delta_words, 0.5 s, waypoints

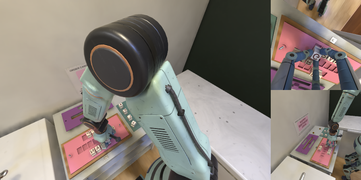R -159 652 226, 0 100 1, -82 1 -57, 23, tips 0 -18 146, 19 10 146, -17 10 146. Base. Camera 1544, 0 73 68, 100 0 0

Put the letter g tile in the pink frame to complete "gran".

R down 8 tipaway 0 close 15t500505498i491496496m510496496
